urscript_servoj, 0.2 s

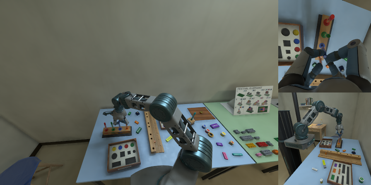R joints 46 -98 39 78 0 53 84, 491 283 924, 11 14 -98, 84 -54 2, 9, tips 0 -14 157, 21 0 124, 0 14 158, -21 0 125. Torso joints 585. Base. Camera 26 156 1570, 79 -6 -61, -8 -100 0
servoj([0.8049, -1.7115, 0.6789, 1.3603, -0.0007, 0.9181, 1.4730])
rq_move(241)
set_thumb([0.000, -0.014, 0.157])
set_index([0.021, 0.000, 0.124])
set_middle([0.000, 0.014, 0.158])
set_ring([-0.021, 0.000, 0.125])
set_torso([0.585])
set_base([0.000, 0.000, 0.0000])

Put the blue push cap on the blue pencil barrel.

servoj([0.9467, -1.8409, 0.6516, 1.4365, -0.0077, 0.7502, 1.4666])
rq_move(255)
set_thumb([0.000, -0.010, 0.156])
set_index([0.021, 0.000, 0.125])
set_middle([0.000, 0.007, 0.155])
set_base([0.000, 0.000, 0.0001])
